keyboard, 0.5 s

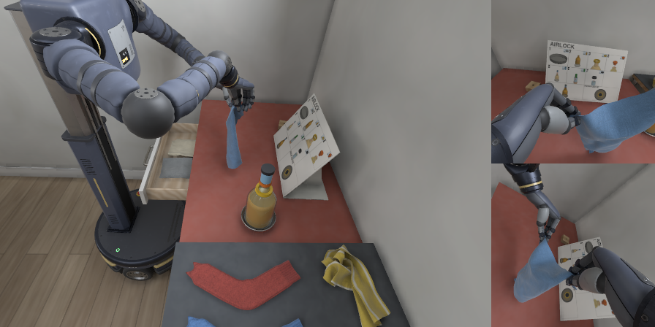R 17 481 799, 16 99 -3, 48 -5 87, 0, tips 15 45 125, 22 55 127, 4 51 127, -13 47 122, -28 49 109. L 0 575 946, 22 73 -65, -95 0 -31, 0, tips 14 -40 125, 21 -51 126, 4 -48 125, -13 -47 122, -28 -49 110. Base. Camera 1572, 6 69 72, 100 -8 0

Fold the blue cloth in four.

R> a7 f13 s5 i3 e15 L> a4 r9 w7 i6 e3 l6
